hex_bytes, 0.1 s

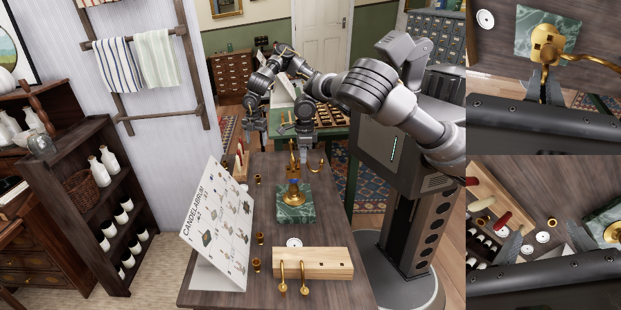R 26 577 1057, 0 100 0, 85 0 -53, 76. L 185 538 803, -4 100 0, 14 0 99, 11. Base. Camera 780, -8 51 85, 99 15 0

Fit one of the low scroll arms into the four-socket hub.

8008008008008008004EE802802820800800800FFF800800800
